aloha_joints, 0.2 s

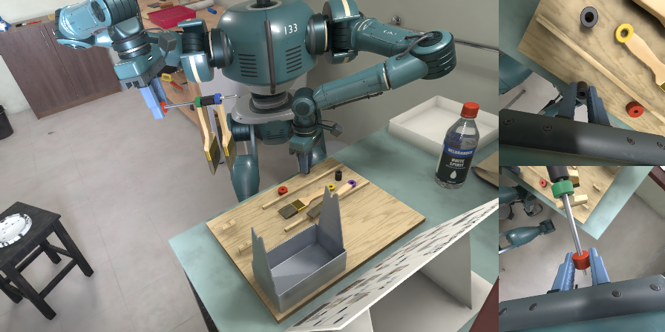R joints 138 54 -112 101 -57 95 -33, 417 -254 1115, 5 13 -99, 98 -21 2, 23. L joints 94 25 -114 130 -102 70 -19, 281 68 807, 0 0 -100, 82 -57 0, 17. Torso joints 331. Base. Camera 1069 -49 1433, -79 -5 -61, 4 99 -13
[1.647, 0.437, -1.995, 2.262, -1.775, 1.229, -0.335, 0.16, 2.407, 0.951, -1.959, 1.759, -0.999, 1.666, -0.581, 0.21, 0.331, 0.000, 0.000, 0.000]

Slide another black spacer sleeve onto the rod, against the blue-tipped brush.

[1.685, 0.488, -1.944, 2.279, -1.710, 1.222, -0.394, 0.00, 2.408, 0.953, -1.958, 1.760, -0.997, 1.665, -0.581, 0.00, 0.331, 0.000, 0.000, 0.000]
